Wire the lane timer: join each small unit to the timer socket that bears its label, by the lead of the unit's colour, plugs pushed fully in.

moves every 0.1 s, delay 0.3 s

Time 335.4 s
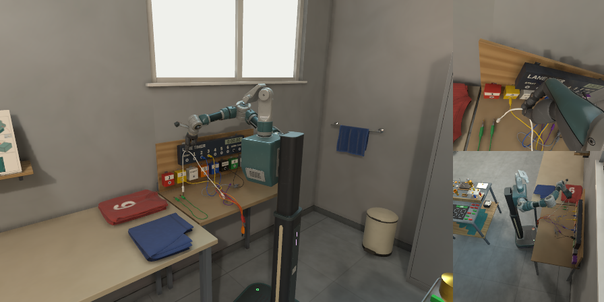C516 R437613660482598496481500598000t515540625i522547624m508548625r490543556l478542551e526552670

hold
hold
hold
hold
hold
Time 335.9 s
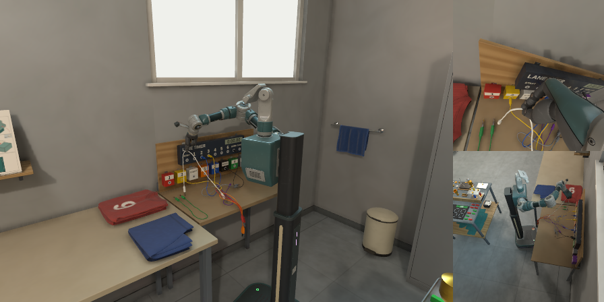C516 R437613660482598496481500598000t515540625i522547624m508548625r490543556l478542551e526552670

hold
hold
hold
hold
hold
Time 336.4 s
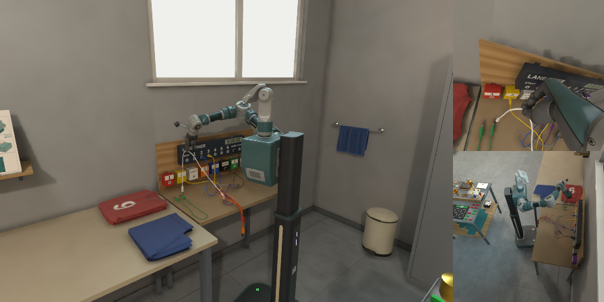C516 R437613660482598496481500598000t515540625i522547624m508548625r490543556l478542551e526552670

hold
hold
hold
hold
hold
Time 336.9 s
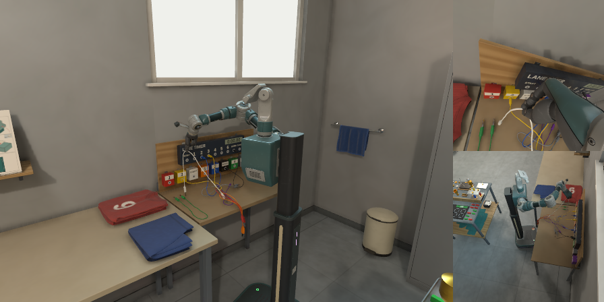C516 R437613660482598496481500598000t515540625i522547624m508548625r490543556l478542551e526552670

hold
hold
hold
hold
hold
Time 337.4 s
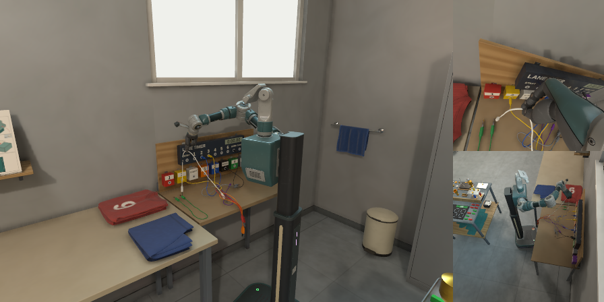C516 R437613660482598496481500598000t515540625i522547624m508548625r490543556l478542551e526552670

hold
hold
hold
hold
hold
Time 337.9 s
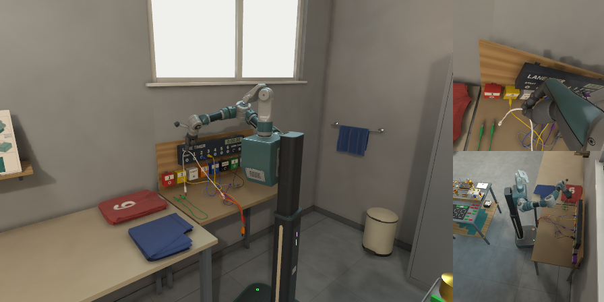C516 R437613660482598496481500598000t515540625i522547624m508548625r490543556l478542551e526552670

hold
hold
hold
hold
hold
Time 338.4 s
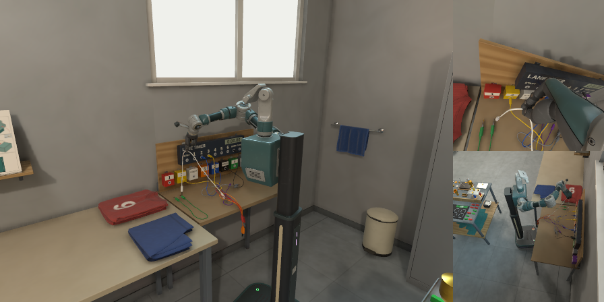C516 R437613660482598496481500598000t515540625i522547624m508548625r490543556l478542551e526552670

hold
hold
hold
hold
hold
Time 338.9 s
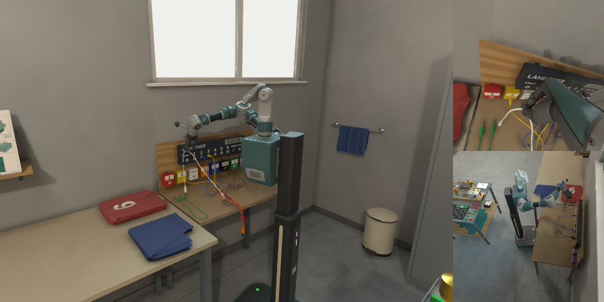C516 R437613660482598496481500598000t515540625i522547624m508548625r490543556l478542551e526552670

hold
R501495500
R502490501500500501500
R503483502500501502500
R504479503500501502500
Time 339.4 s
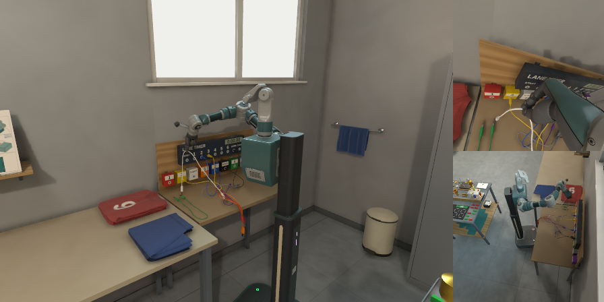C516 R437613660482598496481500598000t515540625i522547624m508548625r490543556l478542551e526552670

R504477504500501502500
R504477504500501502500
R504477503500501503500
R504476503
R504476504499501502500
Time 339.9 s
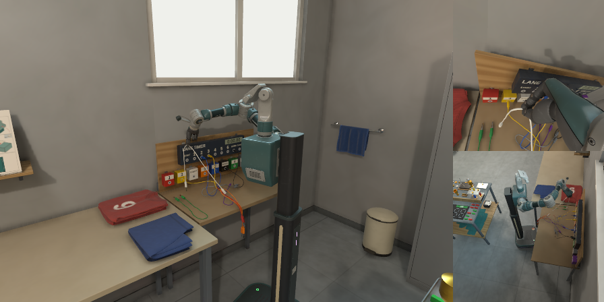C516 R439601663479598496482500598000t514540625i522547624m508548625r490543556l478542551e531549671

R504477504499501502500e509492500
R504477504500501503500e510491499
R504478503500501503500
R504477503500501503500
R504477504
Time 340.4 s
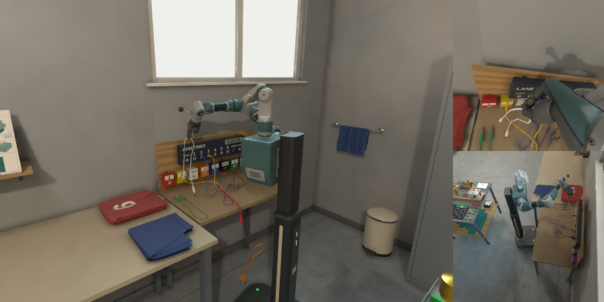C516 R441591665474597495484500599000t515540625i522547624m508548625r490543556l478542551e536544671

R505477504500500502500
R505477503500501503500
R505477503500501503500
R505477503500501503500
R505478503
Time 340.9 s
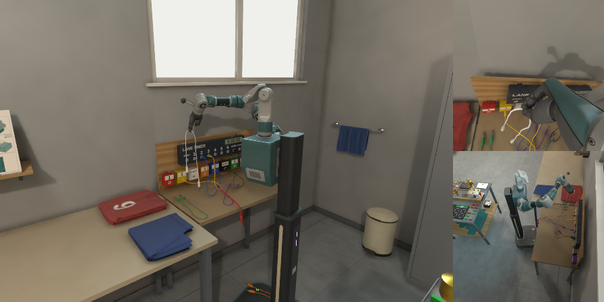C516 R443579668470595495485500599000t515540625i522547624m508548625r490543556l478542551e540541671

R506478503500501502500
R506477503500501503500
R506477503499501503500
R506478503499501502500
R506478503500501502500
